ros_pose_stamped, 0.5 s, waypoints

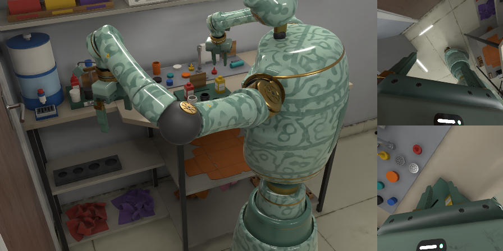R 402 -411 130, 0 -22 -98, -99 -10 2, 39. L 413 410 324, 0 0 -100, 0 -100 0, 110. Base. Camera -135 1150 889, 34 -76 -56, -92 -39 -3
right_pose: {position: {x: 0.4017, y: -0.4105, z: 0.1295}, orientation: {x: 0.738, y: -0.666, z: 0.075, w: 0.079}}
right_gripper: {position: 0.0390}
left_pose: {position: {x: 0.4125, y: 0.4102, z: 0.3239}, orientation: {x: 1.000, y: 0.000, z: 0.000, w: 0.001}}
left_gripper: {position: 0.1100}
base: {forward: 0.0000, left: 0.0000, turn_left: 0.000}

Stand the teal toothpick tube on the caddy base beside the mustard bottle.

right_pose: {position: {x: 0.3958, y: -0.5816, z: 0.0913}, orientation: {x: 0.557, y: -0.830, z: -0.024, w: -0.017}}
left_pose: {position: {x: 0.4124, y: 0.4099, z: 0.3240}, orientation: {x: 1.000, y: 0.000, z: 0.000, w: 0.000}}
